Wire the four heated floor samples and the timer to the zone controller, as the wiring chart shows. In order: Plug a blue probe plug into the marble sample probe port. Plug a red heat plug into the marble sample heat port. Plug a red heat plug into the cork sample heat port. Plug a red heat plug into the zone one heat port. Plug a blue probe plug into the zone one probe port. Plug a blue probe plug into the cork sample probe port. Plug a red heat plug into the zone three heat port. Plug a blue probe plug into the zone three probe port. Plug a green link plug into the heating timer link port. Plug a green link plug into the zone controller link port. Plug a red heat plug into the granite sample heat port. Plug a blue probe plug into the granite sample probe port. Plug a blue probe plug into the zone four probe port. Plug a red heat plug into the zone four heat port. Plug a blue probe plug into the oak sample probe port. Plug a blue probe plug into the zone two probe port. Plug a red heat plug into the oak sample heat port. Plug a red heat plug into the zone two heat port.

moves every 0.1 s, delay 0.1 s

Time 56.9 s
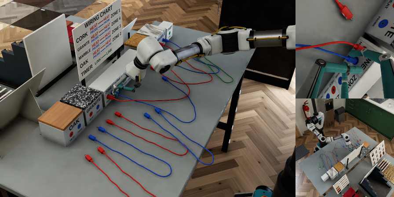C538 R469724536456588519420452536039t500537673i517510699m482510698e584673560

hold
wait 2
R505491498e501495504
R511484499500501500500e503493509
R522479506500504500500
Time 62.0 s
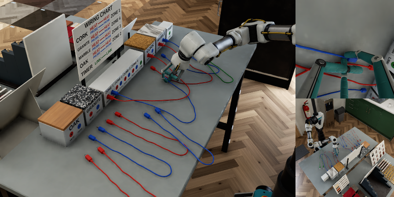C538 R524732573472589536446454571022t500537673i507502700m493503700e620681595

R500499498
R500491498
R500480500
R501467509500497500500
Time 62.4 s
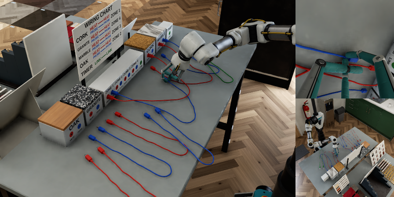C538 R524732573472589536446455571023t500537673i508504700m494505700e620681595

R501460521500493500500
R502465539500489500500
R502476552500485500500e534478525
R502487562500483500500e540480525
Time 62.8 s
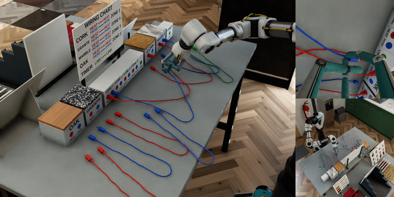C538 R524720581469589533440455566023t500537673i508504700m494505700e626673602

R501493566500483500500e540483522
R501499566500483500500e537487518
R501503564500484500500e533490514
R500509557500485501500e526494510
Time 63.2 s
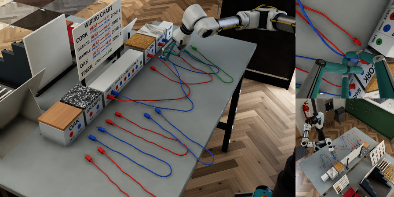C538 R524718604464590526427455552023t500537673i508504700m494505700e639668608

R498513548500488501500
R494514534501492501500
R491511521
R493506509501498500500
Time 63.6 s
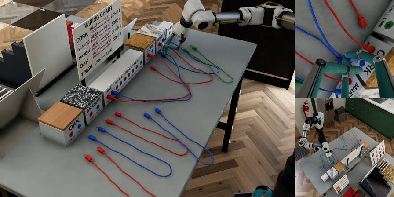C538 R522722619460589521421455543023t500537673i508504700m494505700e642667610

hold
R499499499
hold
hold
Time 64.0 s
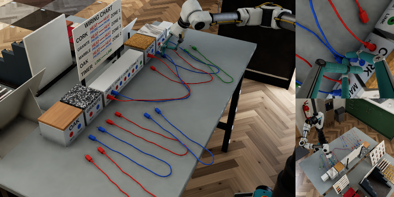C538 R520724622460589521421455541023t500537673i508504700m494505700e641668609

R499498500500502501500
R498498500500504501500
R495498501500505500500
R493499502501505500500
R490498504
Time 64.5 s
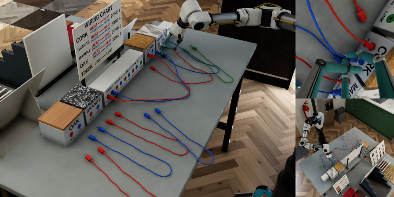C538 R519724623460589522423455544023t500537673i508504700m494505700e639668608

R488498504
R487496505
R486495505
R485495505
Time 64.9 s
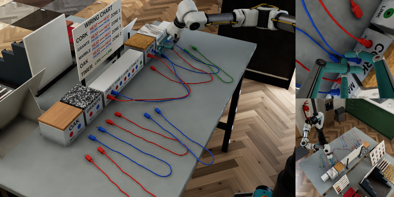C538 R516724624461589524423455546021t500537673i508501699m494501699e634669607

R486496506
R488496504500500501500
R491497503i496515503m501514502
Ri498516504m500518503
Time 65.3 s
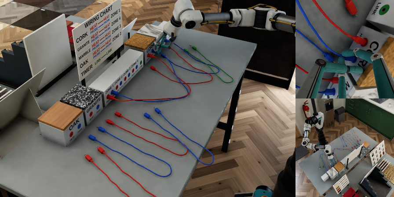C538 R513724626462589523423455546024t500537673i508495698m494495698e632669606

Ri499517505m497519505
Ri502519505m497519505
R495498502i504520505m496520505
R498499501i507522505
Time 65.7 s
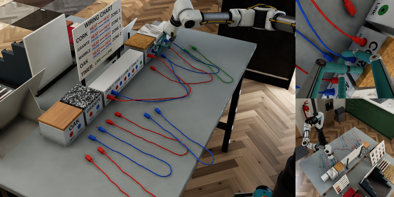C538 R513723625462590523423456546024t500537673i506495699m491496699e631668606

R502499499
R505500498
R505500497
R503499498
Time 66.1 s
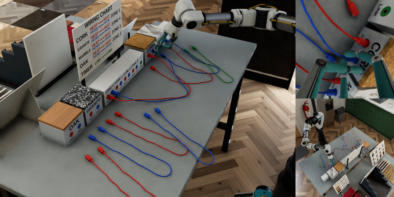C538 R515724625462589523423455546025t500537673i508503701m491505702e633669606

Ri494500497m509491495
Ri492499495m508488495
Ri491498495m509486495
Ri489498495m511488494
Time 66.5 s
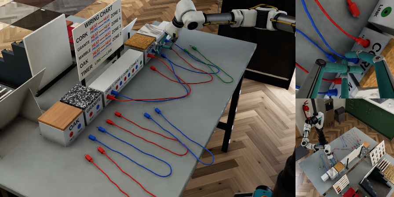C538 R515724625461589523424455546024t500537673i507503699m491504700e634669607

Ri488499496m514489493
Ri487499498m516490493
Ri507508499m497502498
Ri506507498m493506498
Ri506508498m494507498
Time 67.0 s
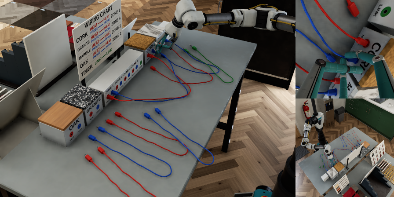C538 R515724625461589523424454546024t500537673i509504698m492501698e635669607

Ri508507499m489508502
Ri512507501m495503503
Ri509503502m498500503
Ri502498503m501500501
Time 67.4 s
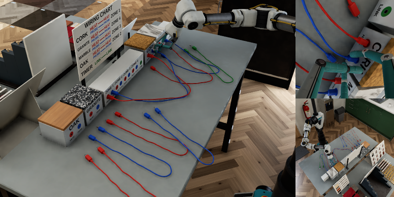C538 R515724625461589523424454546042t500537673i520513697m482509700e635669607

Ri496496502
hold
Rm500501500
hold
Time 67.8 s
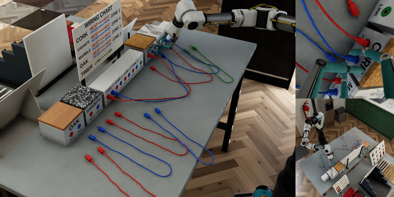C538 R515724625461589523424454546038t500537673i518510699m483509700e635669607

hold
R503492496
R505485491500501500500
R503479480500505500500e497493500
R499478467500509500500e487496496
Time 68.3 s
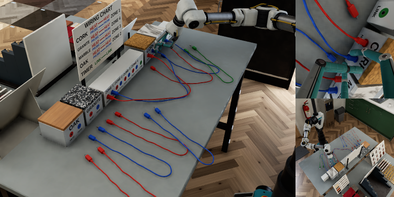C538 R516720622461589524425454547038t500537673i518510699m483509700e635668607

R493483454500514500500e476498491
R489489447500517500500
R488495446500517500500
R489499451500516499500
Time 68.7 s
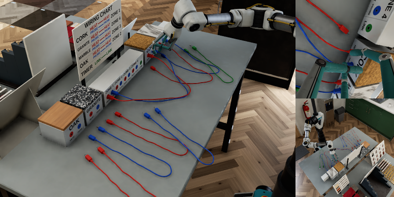C538 R513716608465589530433454559038t500537673i518510700m483509700e629667605

R492502462500512499500
R494502473500509500500
R497501485
hold
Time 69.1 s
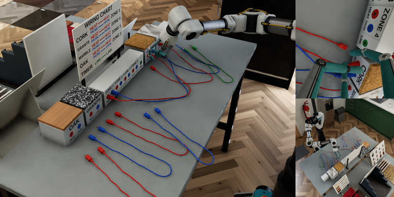C538 R510717596470589534442455568038t500537673i518510700m483509700e618671598

hold
hold
R501506498
R501513498
R501522499
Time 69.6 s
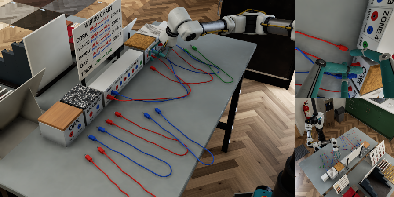C538 R510718595470589534443455568038t500537673i518510700m483509700e618672598

R500526499
R501526499
R501523498
R501518499e502505499
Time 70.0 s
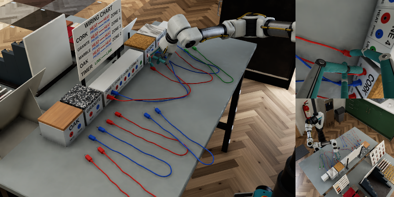C538 R510727595471589534442455568038t500537673i518510700m483509700e619675597

R501515498
R500508499
R501503499
hold
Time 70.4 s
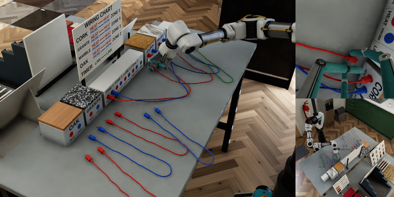C538 R510733595471589534443455568038t500537673i518510700m483509700e619677597

hold
hold
Ri490494501m511494500
hold
Ri489494500
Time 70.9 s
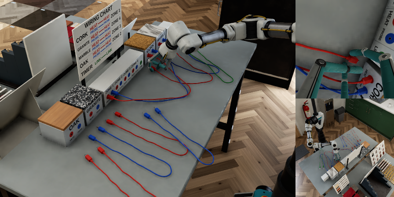C538 R511733595470589534443455568031t500537673i513507700m488507700e619677597

Ri492496498m509495498
Ri490495497m510494497
Ri488494496m512493496
Ri485493494m512493495
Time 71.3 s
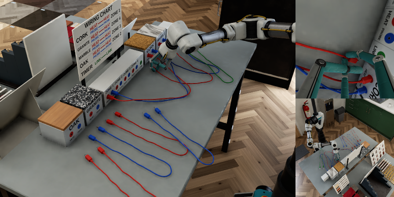C538 R510732596470589534443454568024t500537673i508504701m493504700e619677597

Ri483494493m513493494
Ri482495493m514494494
hold
hold
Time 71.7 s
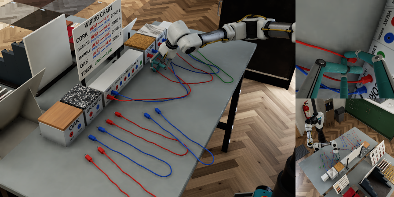C538 R510732596470589535443454568022t500537673i507502700m493501700e619677597

R501492498
R500483497500499499500
R497469492500497500500
R493462484500494500500
R486466471500491500500
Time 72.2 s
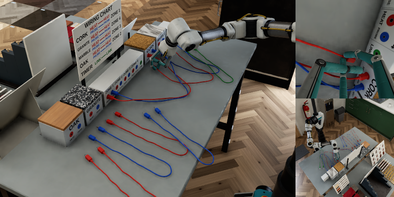C538 R510726594470589534441455567021t500537673i506500699m492499700e618674597

R480476459500487500500e478490489
R475488450500486499500e476494485
R473494447500485500500e474497482
R473498447500485500500e474500479
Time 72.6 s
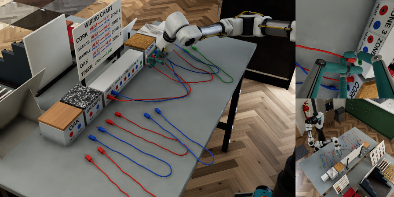C538 R502719580465589529431455557021t500537673i506500699m492499700e609671592

R474502449500486500500e477502479
R477508455500487500500e480504480
R479513463500489501500e484506482
R481513478500493501500
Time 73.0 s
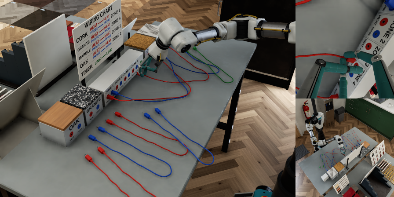C538 R493720563461589523423455545021t500537673i506500699m492499700e601672584

R484510491500496501500
R489505498
hold
hold
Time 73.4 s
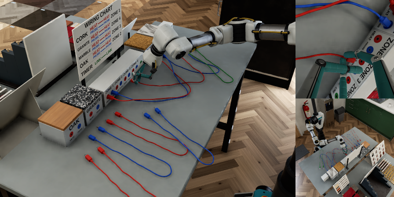C538 R487724559460589521421455541021t500537673i506500699m492499700e599673582

hold
R498499501501499502500
R494499502502497503500
R491498504502497503500
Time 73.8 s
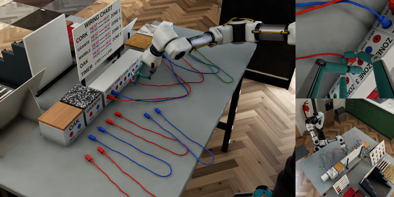C538 R486724560458588521421453540021t500537673i506500699m492499700e599673582

R489498505
R489497506
R489496506
R489496507
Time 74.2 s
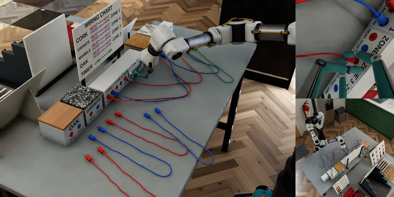C538 R482724562456588521421452538023t500537673i506496699m492496699e598672581

R488496508
Ri499516502m504515501
R493497504i504519504m501517503
Ri509522506m497519505
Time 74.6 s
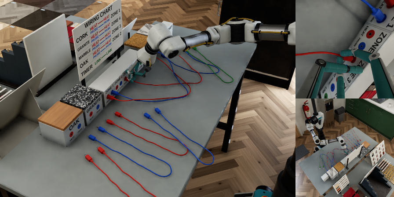C538 R480724563457588521421452538026t500537673i507492697m492492698e597672579

R495497502501500502500i509523506m496520505
Rm494521506
Ri508522505m493522505
R495497503
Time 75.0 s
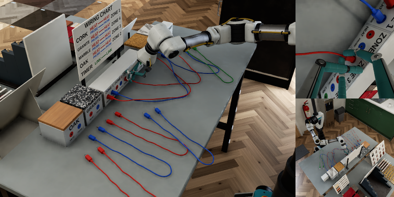C538 R481723563457588521421452538024t500537673i509496699m492496699e597672579

R498498501
R503500498i491494497m503511501
R506500495500500501500i489487496m503516502
R507500495m502516503
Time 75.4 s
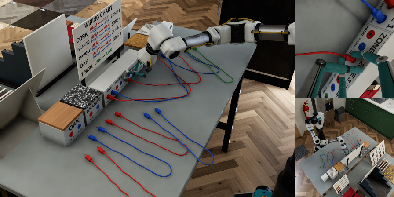C538 R481724563456587521421451538027t500537673i512509702m492498699e598673580

R506500495i488489495m502516503
Ri483487493m504515502
Ri483488492m507513500
Ri484491493m510510498
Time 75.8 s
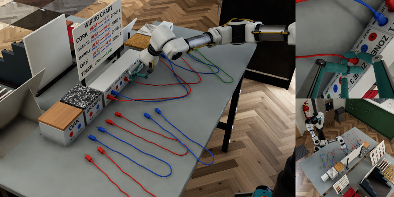C538 R483724562456587521421451538023t500537673i505500699m490505701e598673581

Ri485494493m514508496
Ri488500495m517506494
Ri504506500m505510497
Ri508508500m499513498
Ri509508500m494514499
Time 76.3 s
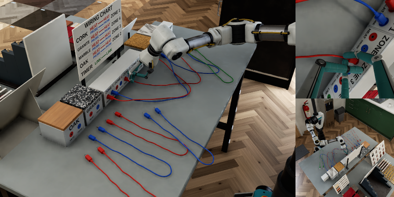C538 R483724562456587521421452538024t500537673i508502698m492507698e599673581

Ri511508501m488514502
Ri511504502m485513505
Ri506501502m488509504
Ri501499502m492502504
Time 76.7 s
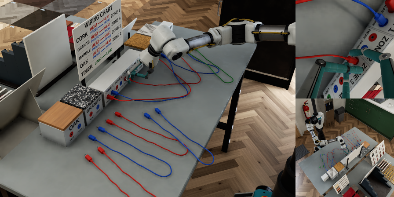C538 R482724562456587521421451538046t500537673i520509700m479519702e599673581

Ri498500500m502493500
Rm505493499
Rm505495498
Ri499501500m503497498
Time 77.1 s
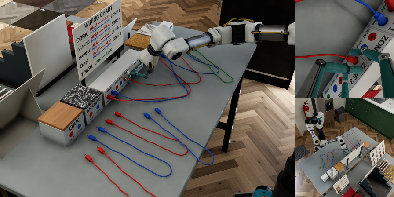C538 R482724562456587521421451538040t500537673i518509700m481512701e599673581

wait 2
R505491499
R510484501500501500500e504492508
R517479512500504500500e510490515
R523480524500507499500
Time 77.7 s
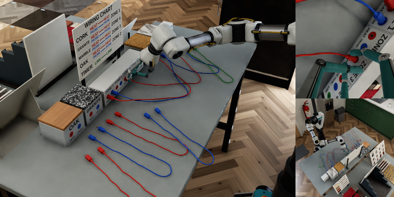C538 R484721562456587521422451538038t500537673i517510700m483510700e600671583

R528482537500510499500
R530483544500511499500
R532486548500512499500
R532489550499512499500e526494523
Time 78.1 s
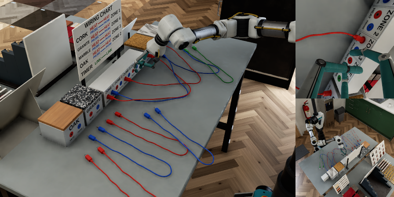C538 R494715576459588526426452547038t500537673i517510700m483510700e608670591

R532493550499512499500e528493523
R532495550500512499500
R532498550500512499500
R531501550500513499500
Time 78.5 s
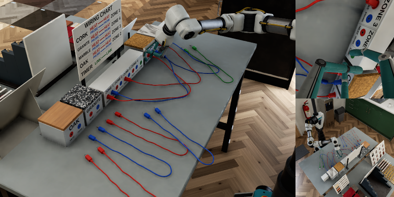C538 R504713592463588530433453557038t500537673i517510700m483510700e616668598

R531504550499513499500
R531505549499512499500
R530506546500511499500e525498513
R527506541500510499500e522497511
